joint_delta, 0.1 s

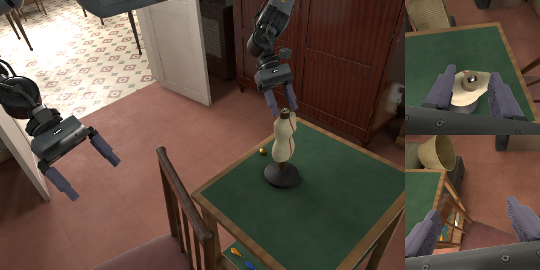R joints 16 68 -24 118 -43 -23 -98, 532 -305 390, 67 30 -68, 41 -91 0, 94. L joints 68 65 -115 122 4 -47 -91, 477 234 281, 72 -15 -68, -21 -98 0, 48. Torso joints 631. Base. Camera 1032 -280 820, -71 31 -63, 49 86 -12

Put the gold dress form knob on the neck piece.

R500500500500500500500500 L499541494546495500481500 B500500500
